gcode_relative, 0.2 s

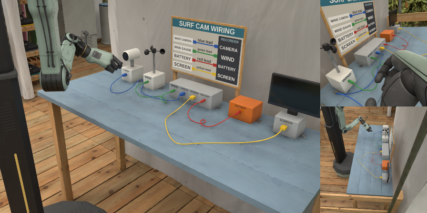R 429 283 960, 58 37 -73, 54 -84 0, 23, tips 22 27 129, 22 86 131, 8 52 90, -13 48 79. Base. Camera -137 -1259 1491, 43 80 -42, 88 -48 0

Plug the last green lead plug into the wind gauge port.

G91 G1 X-12.5 Y2.3 Z9.9 A-0.9 B0.6 C0.9 S22.7
